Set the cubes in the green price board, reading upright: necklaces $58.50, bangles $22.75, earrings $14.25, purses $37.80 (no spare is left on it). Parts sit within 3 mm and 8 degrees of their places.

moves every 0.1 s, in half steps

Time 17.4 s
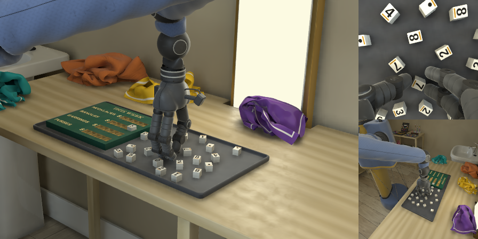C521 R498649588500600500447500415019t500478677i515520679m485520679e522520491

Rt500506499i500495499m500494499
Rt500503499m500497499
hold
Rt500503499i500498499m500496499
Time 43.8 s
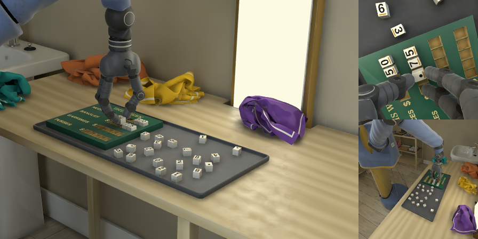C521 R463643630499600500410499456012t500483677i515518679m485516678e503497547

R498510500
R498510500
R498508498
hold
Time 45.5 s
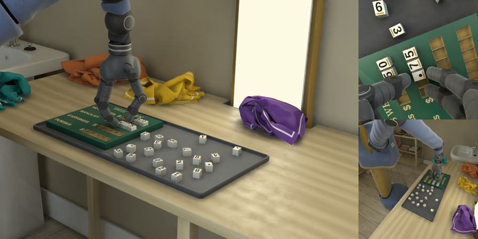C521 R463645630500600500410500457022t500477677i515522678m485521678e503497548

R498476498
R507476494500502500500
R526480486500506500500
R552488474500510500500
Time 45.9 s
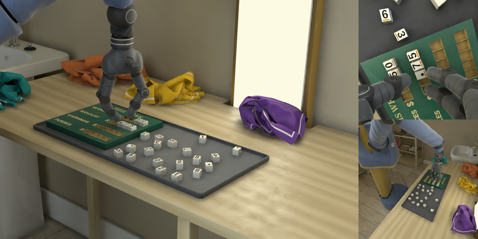C521 R465641629500600500409500459022t500477676i515522678m485521678e503496544

R575492461500514500500
R592494453500518500500
R601496449500522500500e541534417
R607496448500522498500e539538418
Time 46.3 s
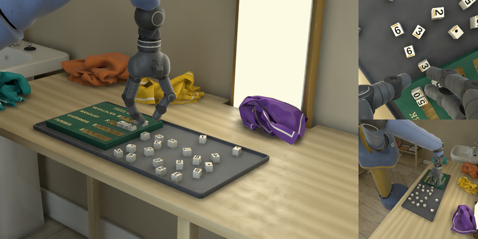C521 R485640620499600500404499471022t500477676i515522678m485521678e511500526

R609496447500522498500
R609498447499522496500
R609498445499522496500
R607498448498522498500
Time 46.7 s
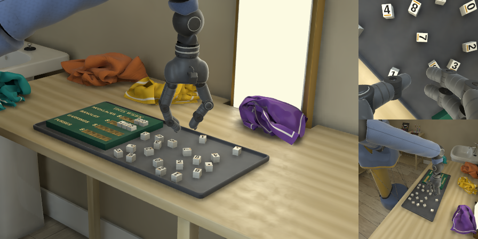C521 R509640608499600501401499487022t500477676i515522678m485521678e518508508

R607500448498522498500
R604504450499522496500
R589508456499520496500e514536462
R572510464497514497500e511530475
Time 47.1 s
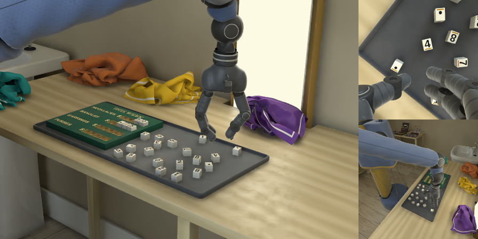C521 R531642598499600501400499503022t500477676i515522678m485521678e521516496

R554510474497510497500
R533504482499508496500
R512498491500504498500
hold
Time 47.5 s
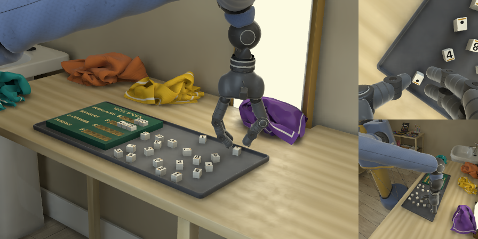C521 R540644594499600500400499509022t500477676i515522678m485521678e522519493

hold
hold
R498504500
R496512501502498498500
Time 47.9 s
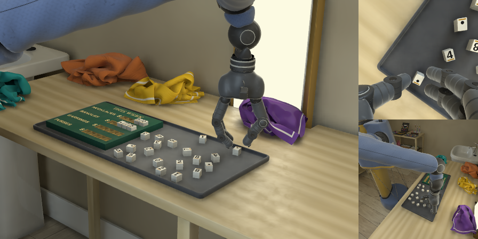C521 R540644594500600500400500509022t500477676i515522678m485521678e522518494

R496516501
R498516498
R498512498
R498508498
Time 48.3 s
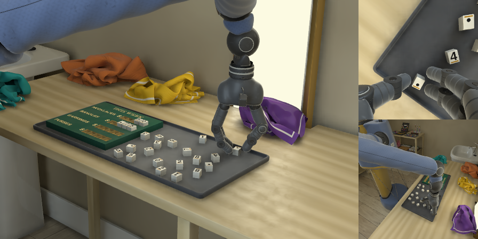C521 R539648594501600500400501508022t500477676i515522678m485521678e522520494

R498502498
hold
hold
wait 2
Rt500504500i500495500m500495500
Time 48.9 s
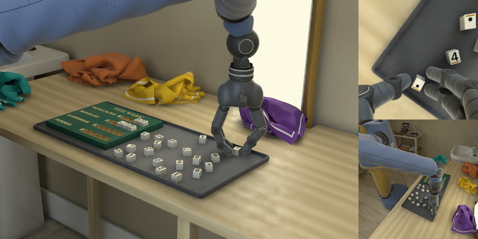C521 R539649594501600500400501508022t500477676i515522678m485521678e523521494

hold
Rt500504500i500495500m500495500
Rt500504500i500495500m500495500
Rt500504500i500495500m500495500
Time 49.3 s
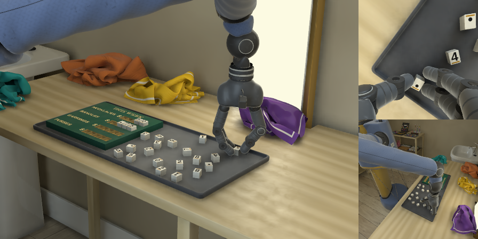C521 R539649594501600500400501508011t500482676i515516678m485515678e523521494

Rt500504500
Rt500501499i500499499m500499499
Rt500501499i500500499m500498499
R498496498t500503499i500498499m500496498
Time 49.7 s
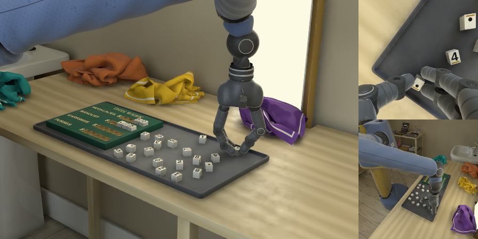C521 R539649594501600500400501508009t500482676i515513677m485515678e523521494

R498492498m500496499
R498484498
R498474498
R488468501500492500500
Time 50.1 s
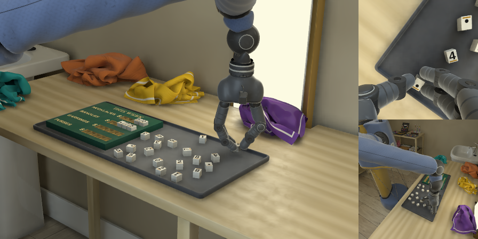C521 R539645594501600500400501507007t500483676i515512677m485515678e522519493

R470466505500476500500
R449470509500454500500
R429480514498436500500
R414486517498422500500
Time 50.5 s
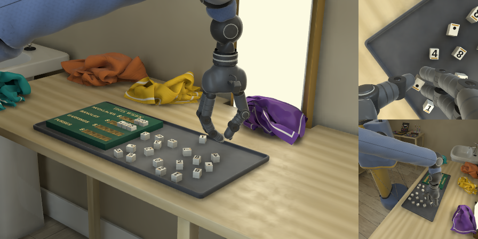C521 R530641597501600500403501476007t500483676i515511677m485515678e520513495

R404492519500412502500
R398494519500406502500
R398494519500406500500
R398496519500406502500
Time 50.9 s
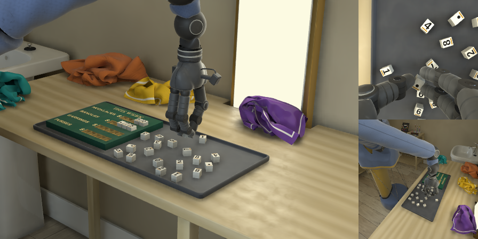C521 R509640601501600500440501420007t500483676i515511677m485515678e515503504

R398496519500406502500
R398496521500406502500e484474547
R398496521500406502500
R400496520500406502500
